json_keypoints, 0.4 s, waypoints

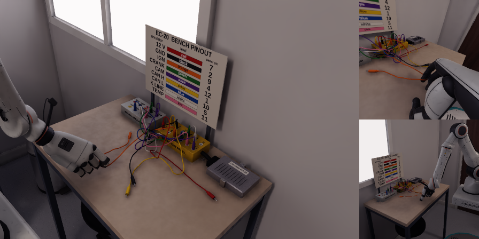R 485 152 28, 43 14 -89, 31 -95 0, 33, tips 23 31 157, 22 109 158, 9 62 104, -14 57 91, -31 56 84. Base. Camera 57 -570 778, 65 51 -57, 65 -76 6
{"arm": {"points": [433.4, 135.2, 134.5, 476.8, 177.1, 27.5, 493.4, 126.7, 27.6], "thumb": [22.9, 31.1, 157.1], "index": [22.0, 109.1, 158.0], "middle": [9.0, 61.7, 104.0], "ring": [-13.9, 57.4, 91.2], "little": [-30.7, 55.5, 83.7]}, "base": [0.0, 0.0, 0.000]}

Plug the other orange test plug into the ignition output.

{"arm": {"points": [433.9, 126.7, 136.9, 477.5, 168.3, 29.8, 493.9, 118.2, 30.1], "thumb": [23.0, 30.5, 156.5], "index": [21.8, 106.7, 158.2], "middle": [9.1, 61.8, 105.8], "ring": [-14.0, 57.5, 92.6], "little": [-30.3, 55.6, 84.8]}, "base": [0.0, -0.6, 0.000]}
